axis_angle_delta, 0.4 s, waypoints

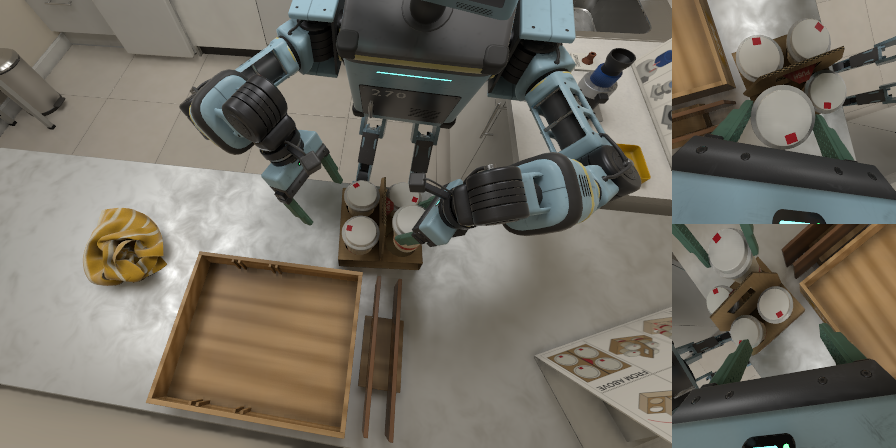R 513 -135 212, 10 43 -90, 93 -35 -6, 94. L 506 51 163, -18 -39 -90, -91 42 0, 83. Base. Camera 801 -25 726, -42 -12 -90, -21 98 -4

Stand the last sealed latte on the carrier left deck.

right position: 0.0 0.0 0.0
left position: 0.1 -0.7 -5.0; rotation: -0.25 0.06 -0.97 0.3; gripper: 7.5
base: 0.0 0.0 0.0
